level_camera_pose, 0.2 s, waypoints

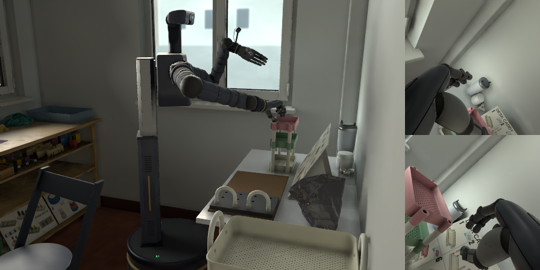R 371 373 1762, 57 79 23, 59 -59 55, 31, tips 15 24 124, 23 69 126, 6 69 125, -10 40 66, -21 39 60. L 327 107 2205, 48 33 -82, -79 -25 -56, 96, tips 15 12 123, 21 -106 124, 4 -106 125, -13 -107 122, -28 -104 102. Base. Camera 690, 0 25 97, 100 0 0
R593593690557579523559441555031t500500500i500500500m500500500r500500500l500500500 L582527801548533418421475444096t500500500i500500500m500500500r500500500l500500500 B500500500

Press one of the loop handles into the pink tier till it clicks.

R591594686561579513565442549030t500501500l499500500 B500500499
